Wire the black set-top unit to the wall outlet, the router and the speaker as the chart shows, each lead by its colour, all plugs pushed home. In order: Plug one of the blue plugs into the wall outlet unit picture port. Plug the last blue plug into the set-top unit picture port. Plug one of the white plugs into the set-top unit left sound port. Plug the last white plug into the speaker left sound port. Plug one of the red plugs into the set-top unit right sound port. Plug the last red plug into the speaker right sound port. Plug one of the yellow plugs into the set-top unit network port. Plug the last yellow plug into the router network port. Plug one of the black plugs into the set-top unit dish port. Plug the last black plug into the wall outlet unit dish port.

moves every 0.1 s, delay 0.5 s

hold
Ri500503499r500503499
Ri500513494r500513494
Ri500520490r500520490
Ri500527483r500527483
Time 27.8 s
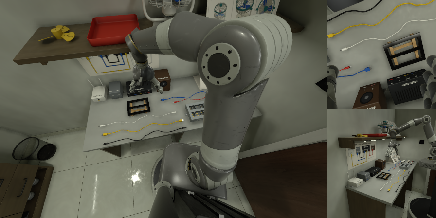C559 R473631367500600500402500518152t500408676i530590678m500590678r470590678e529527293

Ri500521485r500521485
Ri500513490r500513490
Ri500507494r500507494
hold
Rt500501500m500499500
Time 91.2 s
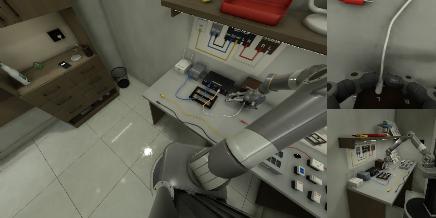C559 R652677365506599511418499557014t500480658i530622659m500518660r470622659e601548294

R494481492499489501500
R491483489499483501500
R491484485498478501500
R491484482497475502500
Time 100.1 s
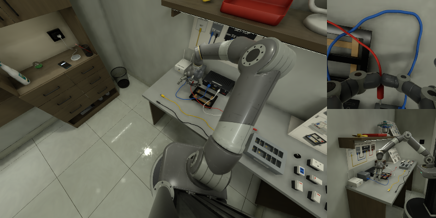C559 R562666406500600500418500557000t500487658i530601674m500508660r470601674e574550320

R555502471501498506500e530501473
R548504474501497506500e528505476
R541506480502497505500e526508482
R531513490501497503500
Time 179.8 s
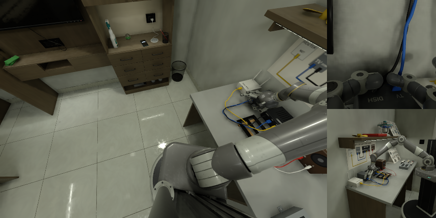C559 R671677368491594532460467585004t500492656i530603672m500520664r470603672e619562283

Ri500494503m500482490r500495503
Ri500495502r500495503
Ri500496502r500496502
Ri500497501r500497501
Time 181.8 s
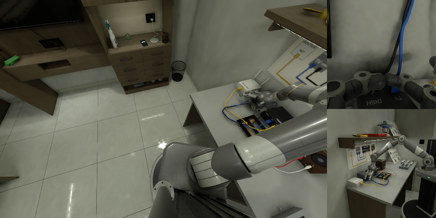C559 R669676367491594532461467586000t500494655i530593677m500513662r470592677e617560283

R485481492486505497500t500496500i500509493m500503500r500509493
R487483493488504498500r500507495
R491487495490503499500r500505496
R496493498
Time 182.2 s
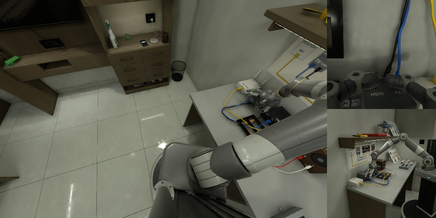C559 R666669364495597522465477591015t500480658i530616664m500519660r470613665e610553286

hold
R499500499r500503497
hold
R498500500
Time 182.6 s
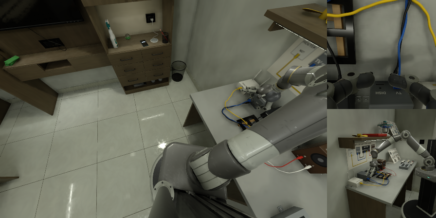C559 R660661360499600504470496595022t500476658i530625657m500521660r470624657e601548292

R489500500500497500500
R476500499500494500500
R463499499499492500500
R453500498499490500500
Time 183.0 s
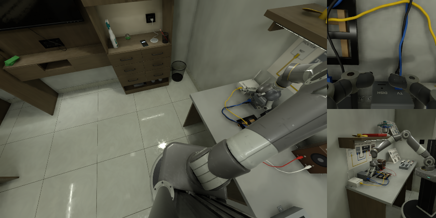C559 R660661360499600504470496595022t500476658i530625657m500522660r470622659e601548293

R445504499500488500500
R441507500500487500500
R445508500499487501500
R452509501499488501500
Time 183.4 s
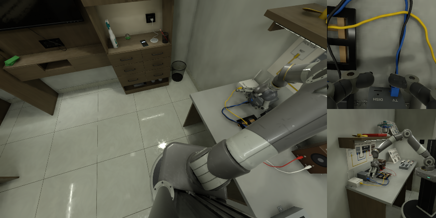C559 R650661360499600503463497593022t500476658i530625657m500522660r470622659e596543291

R464508501500491501500
R474506501500494501500
R487503500
hold
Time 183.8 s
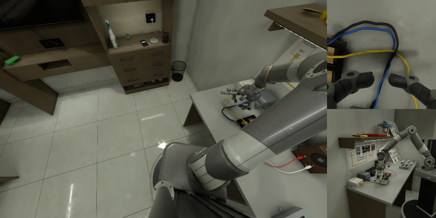C559 R626664360499600503446497584022t500476658i530625657m500522660r470622659e586536289

hold
hold
R501509502
R503518503500499500500
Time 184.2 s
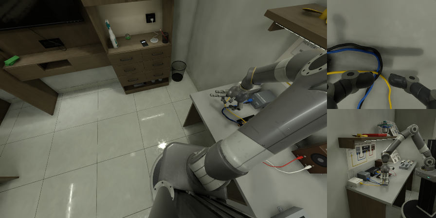C559 R614667360498600502438497578022t500476658i530625657m500522660r470622659e582534290

R504523504
R503523503501499500500
R502519502
R501515501
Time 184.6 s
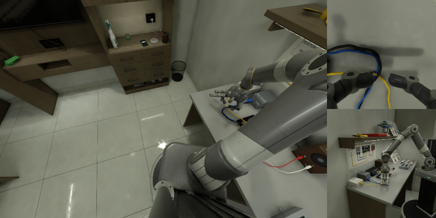C559 R614668360498600502438497578022t500476658i530625657m500522660r470622659e584535291

R500512500
R500509500
R500505499
hold
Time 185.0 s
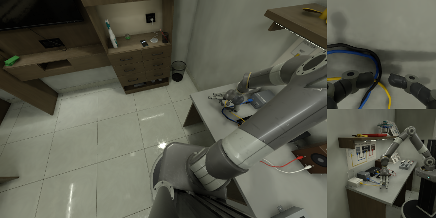C559 R615678361497600503437496577022t500476658i530625657m500522660r470622659e588540295

hold
Rt500504500m500496500r500502498
Rt500505500m500495500
Rt500505500m500495500
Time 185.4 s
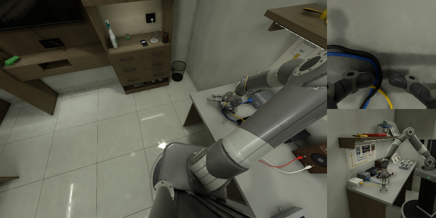C559 R615682361497600503437496577022t500476658i530625657m500522660r470622659e590542297

Rt500504500m500495500r500503497
Rt500503500m500495500
Rt500503500m500495500
Rt500504500m500495500
Rt500504500m500495500
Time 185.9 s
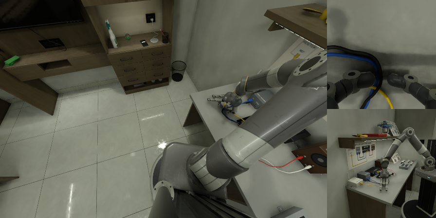C559 R615682361497600503437496577015t500479658i530625657m500518660r470621660e590542297

Rt500505499m500495500
Rt500505499m500495500
Rt500505499m500494499
Rt500502498m500497498
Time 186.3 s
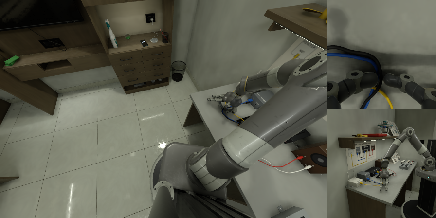C559 R615682361497600503437496577005t500483658i530625657m500511660r470621660e590542297

Rt500505497i500498502m500493496r500502498
Rt500507495i500494505m500489493r500498502
Rt500508495i500491508m500488493r500494505
R500497500i500492506r500493506
R500493500i500492506r500492506
R500492500i500492506r500494504
R500491500i500492505r500495503
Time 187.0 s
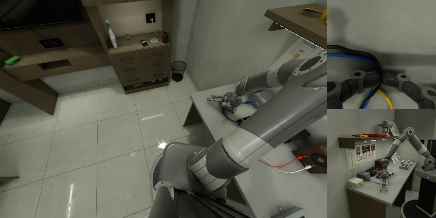C559 R615682361497600503437496577000t500486659i530624658m500508661r470620661e590542297

R500488497i500493505r500496503
R500485494r500495503
R500484493i500496502
R500485494i500501499r500499501
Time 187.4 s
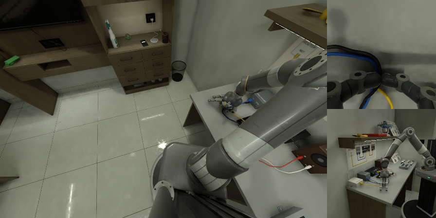C559 R615680361498600503437496577000t500487658i530612667m500507660r470611668e589541296

R499491496i500502499r500498501
Ri500498501r500499501
Ri500498501r500500499
Ri500499500r500501499
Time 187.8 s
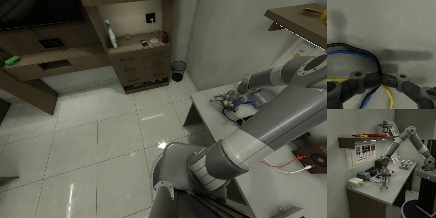C559 R615675360498600503437496577000t500487658i530606672m500507660r470605672e586537292

R500499499i500498501r500503498
R501491496500499500500i500497502
R501480493500497500500i500496502
R502469489499495499500i500498501
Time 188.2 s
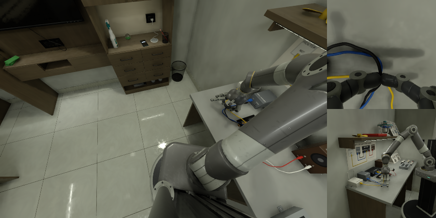C559 R615671358497600503437496577000t500487658i530603673m500507660r470605672e585536290

R502462486499492499500
R501461486500487500500i500499500
R501464486499483501500
R500472489499480501500i500498501
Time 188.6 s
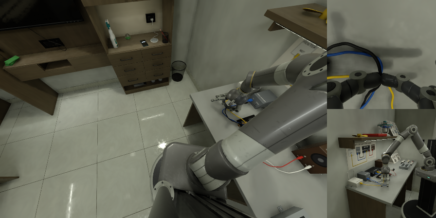C559 R615667357498600503435496576000t500487658i530601674m500507660r470605672e583534287

R499480493499479500500i500497501
R499483493499479500500
R500483493499479500500
R500483493500479500500i500498501
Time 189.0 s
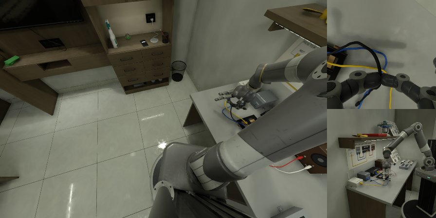C559 R616651351498600502422497562000t500487658i530599675m500507660r470606672e574528279

R499483494500480501500
R499483494499480501500
R500483494499479500500
R499483493500479500500
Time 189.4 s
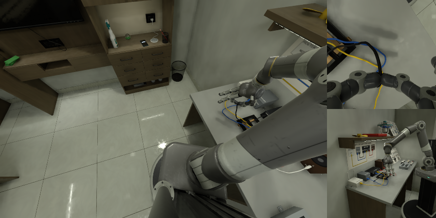C559 R616642347497600501406497534000t500487658i530596676m500507660r470606672e570525274

R498483493500479500500
R499483494499479500500
R499484494499480500500
R500489495500486501500
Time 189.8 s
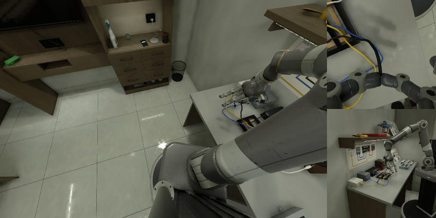C559 R615634344497600500400497502000t500487658i530594677m500507660r470606672e566524271

R500495497500493501500
R500498498499496500500
R499499498499496500500e504500495
R499499498500495500500e509501491
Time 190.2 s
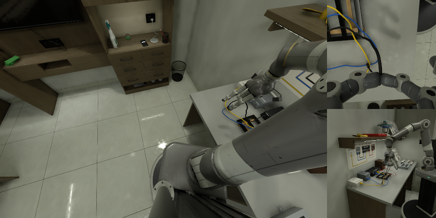C559 R615628342497600499404497473000t500487658i530594677m500508660r470606672e561522269

R501498497500496500500e510501489
R499498498500496500500e511501489
R498498498500496500500e512502488
R500497497500496500500e513503488
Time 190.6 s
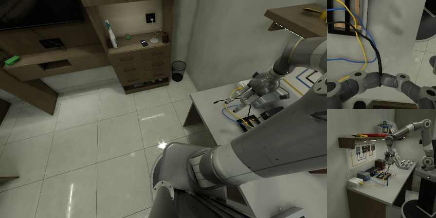C559 R615625340497600498408496461000t500487658i530594677m500508660r470606672e561522267

R499505492500493500500e513503485
R496519484500489500500e516504479
R494529478500490501500e520507475
R495535477500493501500e517506479
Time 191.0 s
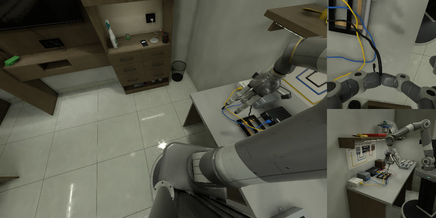C559 R614625339497600498411497455000t500487658i530594677m500508660r470606672e566523262

R496539478500497500500e511504488
R497539479500501500500
R499537479500504500500
R501537479500506500500e505502501
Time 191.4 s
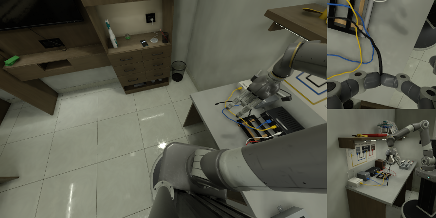C559 R613630334498600497417497444000t500487658i530594677m500508660r470606672e573525254

R502537479500507499500e507503502
R501537480500507499500e513505500
R502536480500507500500
R502535481500507500500
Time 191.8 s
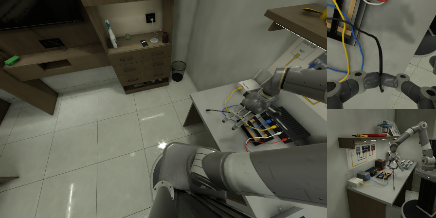C559 R612647324497600497418496442000t500487658i530594677m500508660r470606672e578527250

R501531484500506499500
R501523488500505499500
R500517492500503500500
R501515495500502500500
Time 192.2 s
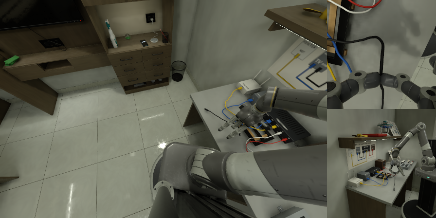C559 R612664315497600498413496451000t500487658i530594677m500508660r470606672e584529250

R500515496500502499500
R500514497500502499500
R500511498
hold
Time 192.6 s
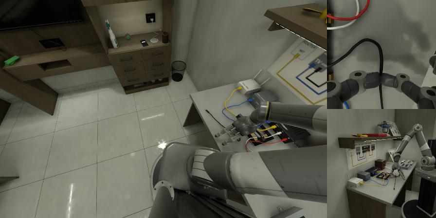C559 R613676309497600498409496459000t500487658i530594677m500508660r470606672e590532251

hold
R499503498
hold
hold
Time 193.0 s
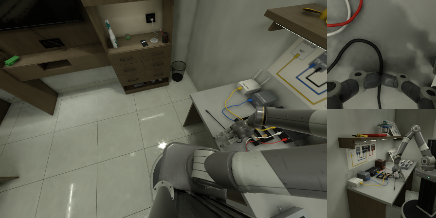C559 R613682307497600498408496461000t500487658i530595676m500508660r470606672e594535253

Rt500506496i500501500m500491494r500504497
Rt500500498i500512494m500499497r500505496
Rt500492499i500513493m500509499r500512491
Rt500489500i500521486m500513500r500520484
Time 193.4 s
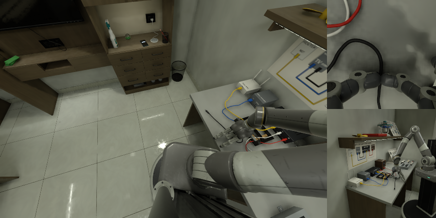C559 R613683307495600497408495462000t500487658i530596676m500508660r470606672e595535253

R500500500t500490500i500518487m500513500
Rt500495500i500514489m500510500
Rt500498500m500506500r500506495
Ri500502498r500503497
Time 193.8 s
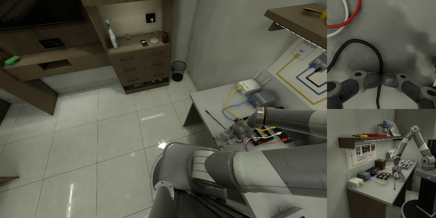C559 R613683307496600497408495461000t500486658i530604672m500509660r470606672e595535253

R500495500m500499501r500504496
R500486500m500497500r500503497
R498477502m500496500r500505496
R495472507
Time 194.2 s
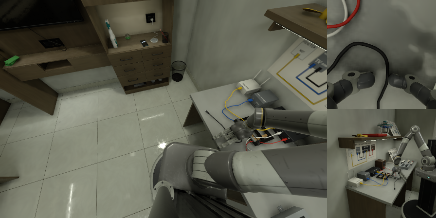C559 R613684307497600498408497461024t500477657i530624658m500524660r470621660e594535253

R489475517500498500500r500502498
R480486531500497501500
R473495542500496501500
R471498547501495500500
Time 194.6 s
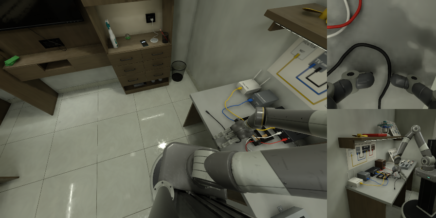C559 R613679307498600498408497461025t500476658i530624657m500524660r470622660e589532251

R470498548501494500500
R469499547501495500500
R471499545501495500500
R474499540501495500500
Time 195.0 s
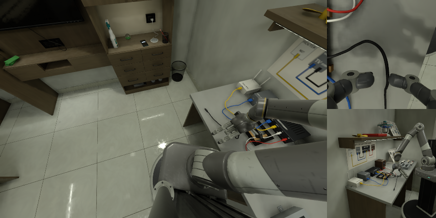C559 R605670320498600498409497458023t500476658i530625657m500522660r470625657e585529257

R479499533501496500500
R485499525
R490499516501499500500
R496500506501499500500
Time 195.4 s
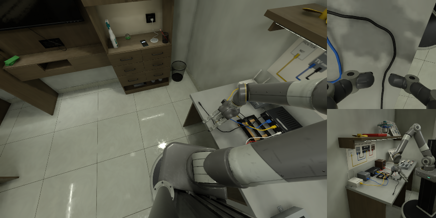C559 R591670340498600498413498450022t500476658i530625657m500522660r470625657e589533270

hold
R500500500
hold
R497500504500501500500
